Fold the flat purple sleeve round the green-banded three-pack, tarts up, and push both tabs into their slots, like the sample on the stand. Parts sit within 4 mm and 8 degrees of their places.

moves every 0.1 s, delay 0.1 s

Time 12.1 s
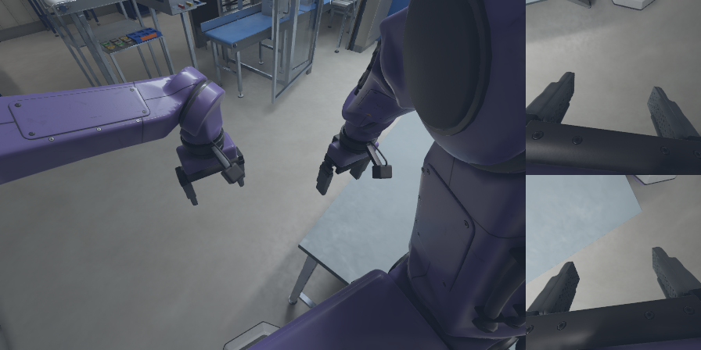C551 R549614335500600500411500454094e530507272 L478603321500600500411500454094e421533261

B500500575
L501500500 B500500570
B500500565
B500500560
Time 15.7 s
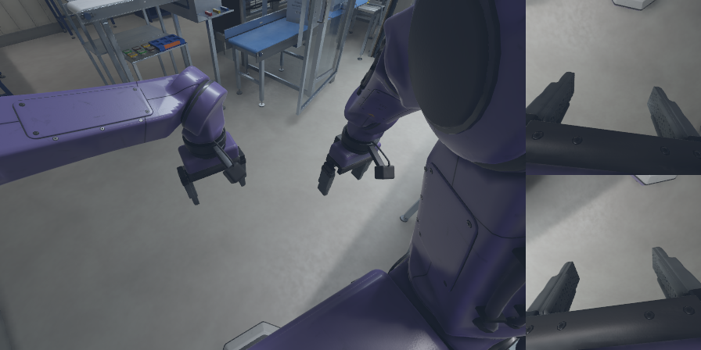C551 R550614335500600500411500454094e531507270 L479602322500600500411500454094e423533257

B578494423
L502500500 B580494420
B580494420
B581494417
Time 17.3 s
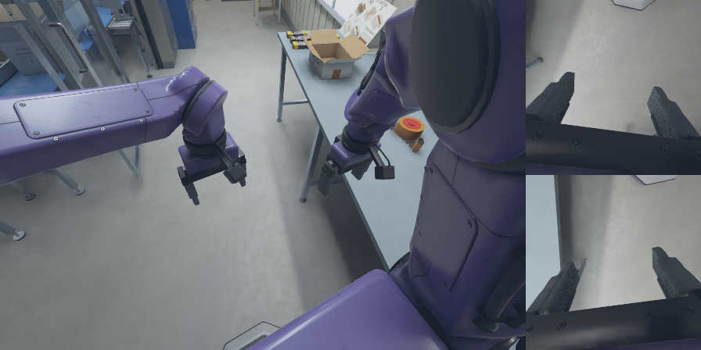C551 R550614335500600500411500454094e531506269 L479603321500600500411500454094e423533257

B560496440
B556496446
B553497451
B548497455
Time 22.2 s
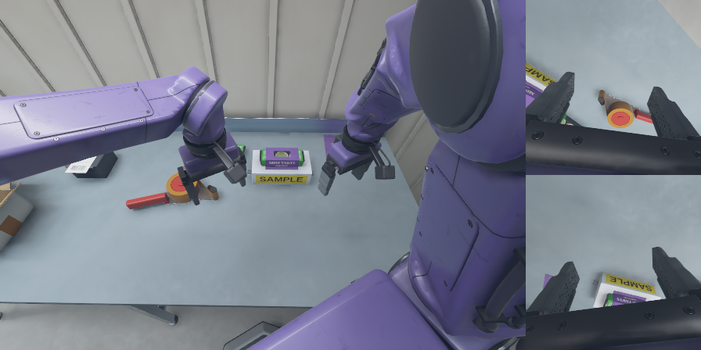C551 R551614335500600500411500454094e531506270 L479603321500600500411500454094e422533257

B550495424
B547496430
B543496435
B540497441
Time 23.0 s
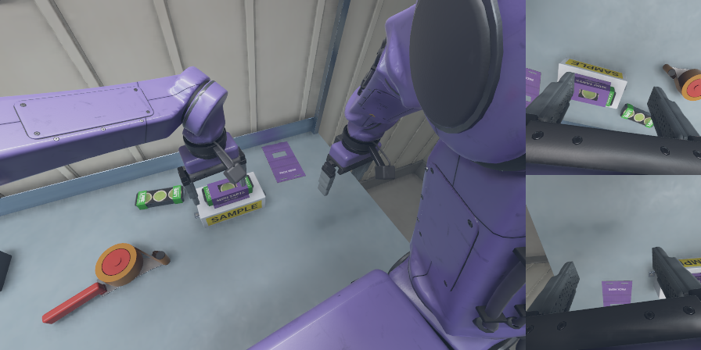C551 R551614335500600500411500454094e531506271 L479603321500600500411500454094e422533259

R499499499 B519499476
L499499498 B514499483
B509499490
R499499499 B503499494
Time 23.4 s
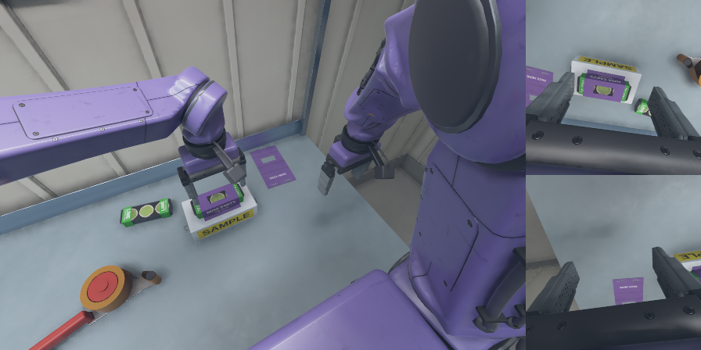C551 R550614335500600500411500454094e531506271 L479603321500600500411500454094e422533261

hold
hold
hold
hold
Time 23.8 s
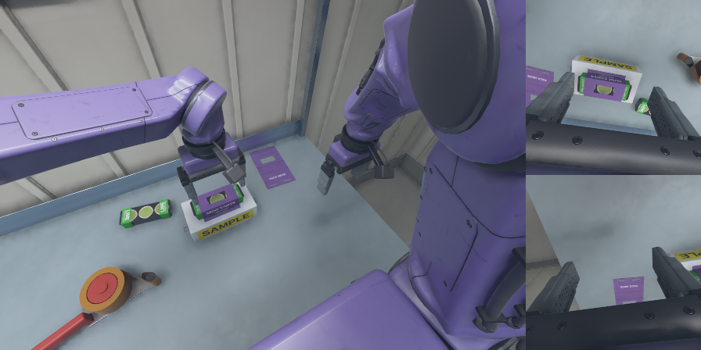C551 R550614335500600500411500454094e530507273 L479603321500600500411500454094e421533262

hold
hold
hold
R500500499
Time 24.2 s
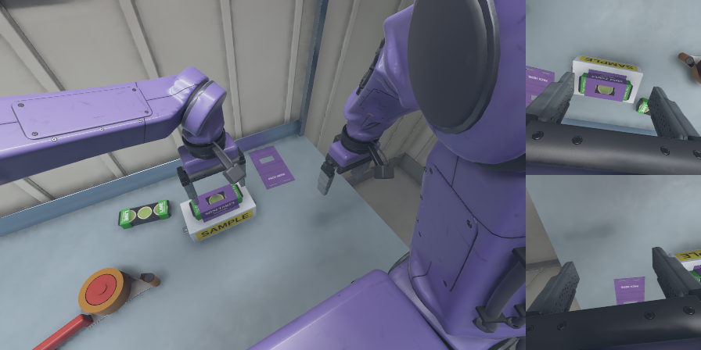C551 R550614335500600500411500454094e530507272 L479603321500600500411500454094e421533261

hold
hold
hold
R500501500 L500502500 B500500500
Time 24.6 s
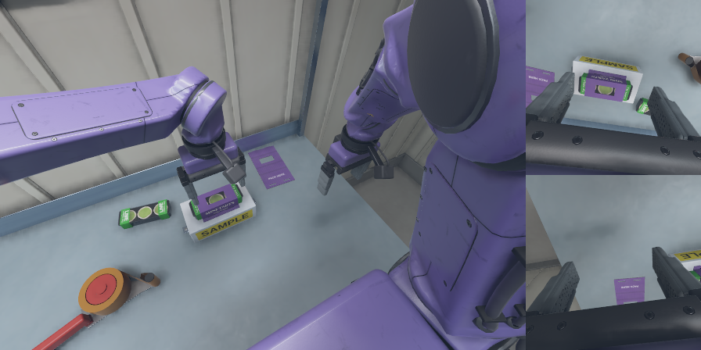C551 R550614335500600500411500454094e530507272 L479603321500600500411500454094e421533262

R500506500e500507500 L500507500e500507500
R500515500e500515500 L500515499e500515500
R500525500e500523501 L500524500e500524500
R500532500e501527504 L500531500e499528501
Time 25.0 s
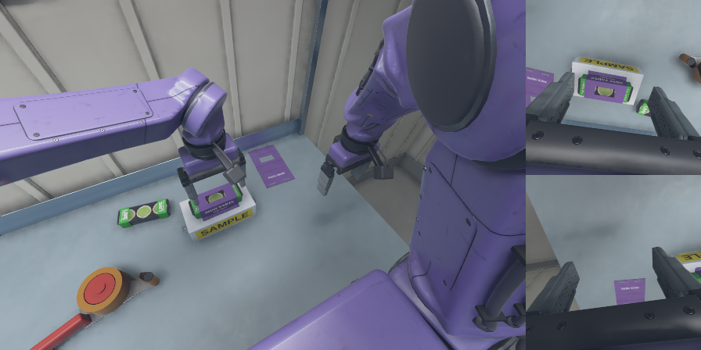C551 R550614335500600500411500454094e530506273 L479603321500600500411500454094e421532262

R500532500e501527504 L500532501e499529501
R500529500e500527502 L500529500e500528501
R500526500e500526500 L500526500e500526500
R500525499e500526499 L500525499e500526500
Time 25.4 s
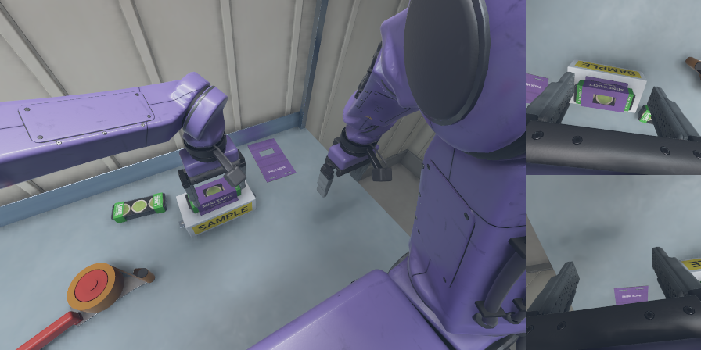C551 R550616335500600500411500454094e531506273 L479604321500600500411500454094e421533262

R500525500e500526499 L500525499e500526500
R500525500e500526499 L500525500e500526500
R500521501e499526496 L500522501e501524499
R500514500e499521495 L500514501e501518498
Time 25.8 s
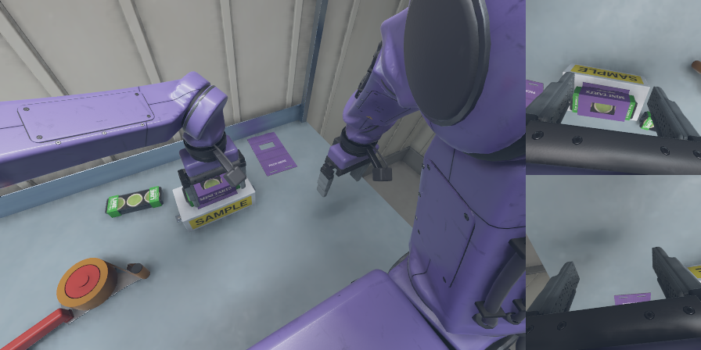C551 R550615335500600500411500454094e531506274 L479604321500600500411500454094e421533262

hold
L500501499
hold
hold
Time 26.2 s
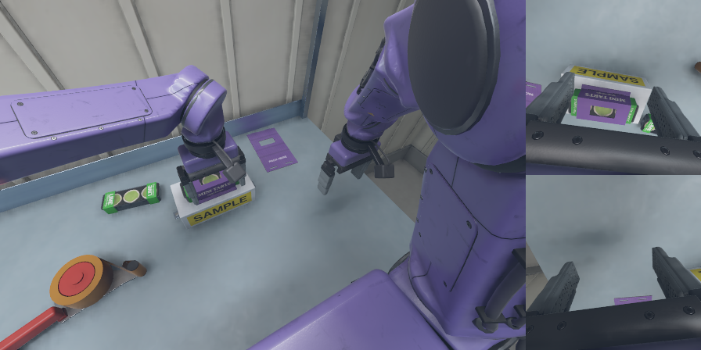C551 R550613335500600500411500454094e530507272 L479602321500600500411500454094e422533262

hold
R498501503500499500496 L500501500500496500494
R492503515501492499500 L500500500500478500500
R484505531502485497492 L500500499500456500500
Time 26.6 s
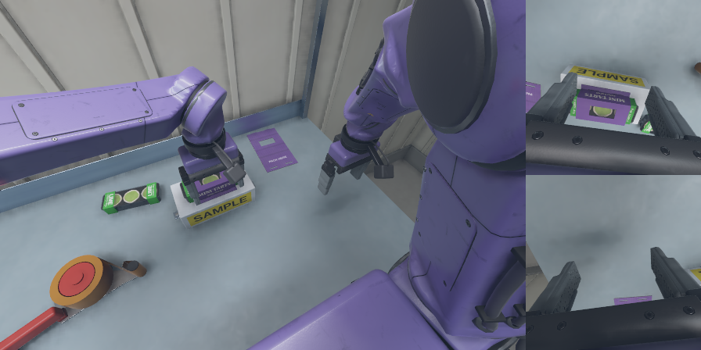C551 R550614335500600500411500454090e530507272 L479603321500600500412500452088e421533262

R478506543502479496500 L500500500500440500500
R475507549503478496500 L499501501500433500500
R474507549503477497500e494512532 L499500501500432500500e504494497
R475506548504477497492e493513531 L500500500500432500500
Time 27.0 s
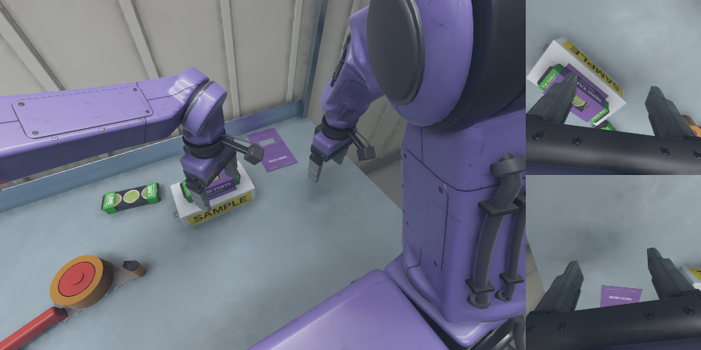C551 R543616349504600502424504435083e529509281 L479603321500600500462500408088e422533261

R475506548504477497500e494515531 L500499499501432500500
R475506548504477497500e496515530 L501500499500432500500
R474507549505477498500e497517530 L500500500500432500500
R474506550505477498492 L500500501500433500500
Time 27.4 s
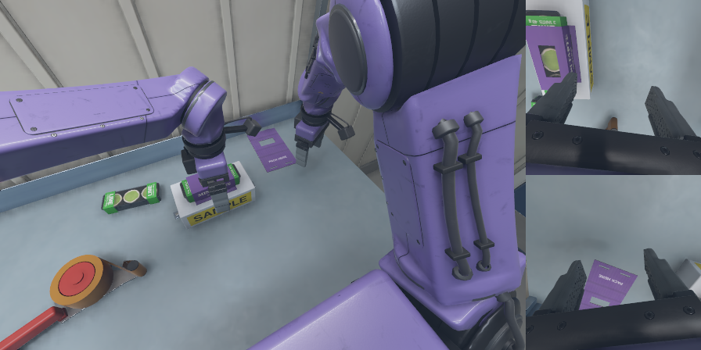C551 R534618366506600507445510417075e527514292 L479603321500600500540500408088e424530261

R474506550505477498500 L500500500500433500500
R474506549505477498500 L500500499500432500500e507491495
R474506549505477499500 L500500499500432500500
R474506549506477500492 L500500500501432500500
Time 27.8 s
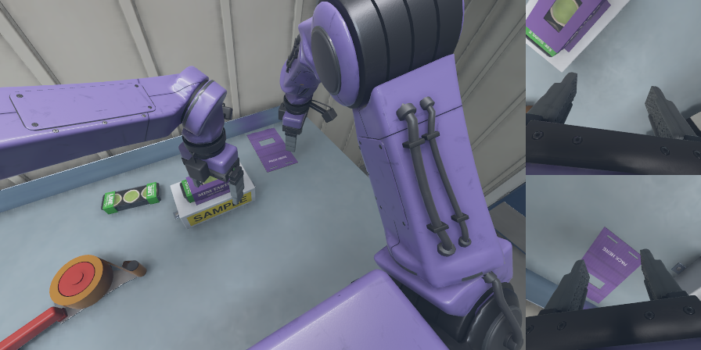C551 R525620382505599514469515406067e527520302 L479603321500600500594500465088e426528259

R474506549506477500500 L500500500500432500500
R474507548506477500500 L497500501500435500500
R474510547506477500500 L480504503498447499500e497496495
R475514545506477500500 L460509506496462498500
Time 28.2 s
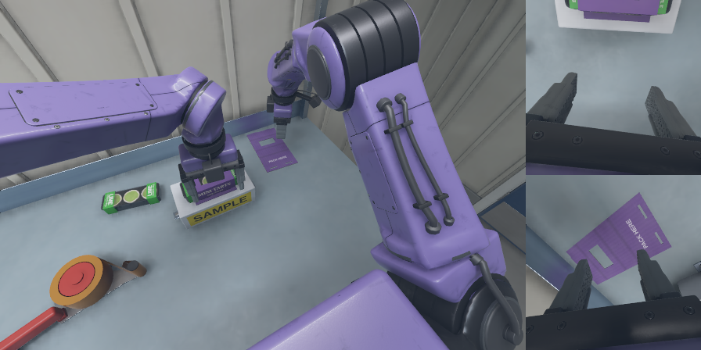C551 R517623399501598520495520402059e528528313 L478603321500600500591500542088e428526258

R476519542505477501500 L445513508494473496500
R477524539505477501500 L439515509494477495500
R479531536505477501500 L439515510494478495500
R483535531506478501500 L440515510495478495500
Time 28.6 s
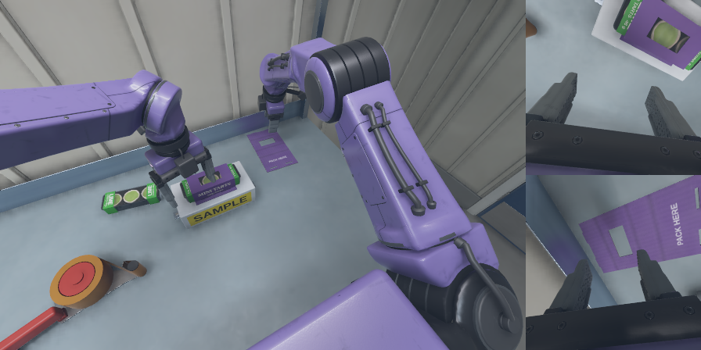C551 R509629413494597524521525406059e531541323 L461607324506600495571500570088e421527256

R489527520504484502500 L441514510495478494500
R494515510 L441514510496478494500
R498503503502497501500 L440514510496478494500
L440514510497478494500
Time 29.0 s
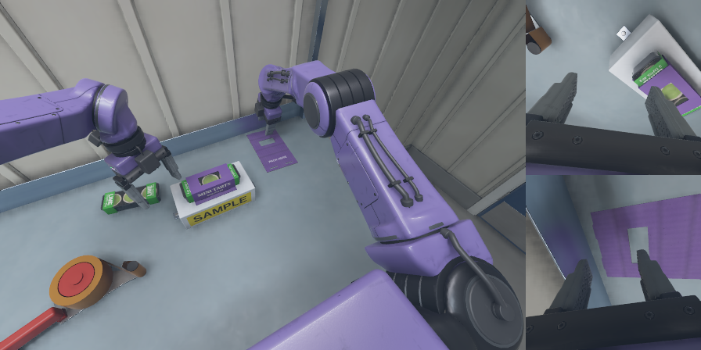C551 R505638419489596526537529412059e532554329 L441612327515599492550500586088e410533255

L440514510497478493500
L441514511498478493500
L441514512498478493500
L441515512499478493500
